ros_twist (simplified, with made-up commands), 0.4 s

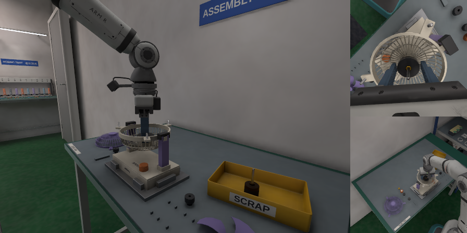R 467 -254 121, -1 0 -100, 76 65 0, 56. Base. Camera 98 -593 275, 83 53 -19, 54 -84 1

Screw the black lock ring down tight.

twist: {linear: {x: 0.000, y: 0.000, z: -0.001}, angular: {x: -0.03, y: 0.01, z: -1.92}}
gripper: {position: 0.041}
cmd_vel: {linear: {x: 0.000, y: 0.000}, angular: {z: 0.000}}
